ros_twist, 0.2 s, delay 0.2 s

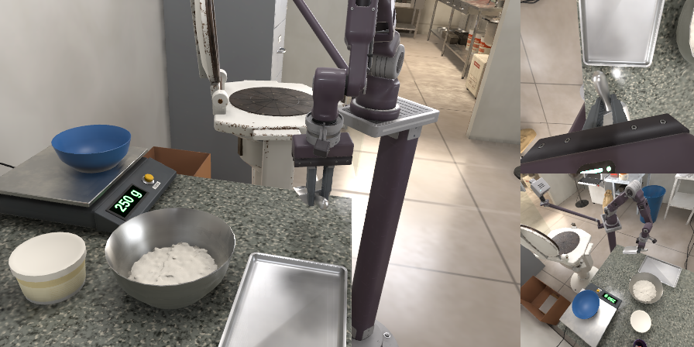R 421 150 141, -12 -8 -99, 86 -50 -7, 17. Camera 965 704 591, -51 -72 -46, -83 56 5

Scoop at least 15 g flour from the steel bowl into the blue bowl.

twist: {linear: {x: 0.219, y: 0.049, z: 0.110}, angular: {x: 0.34, y: -0.16, z: 0.47}}
gripper: {position: 0.000}
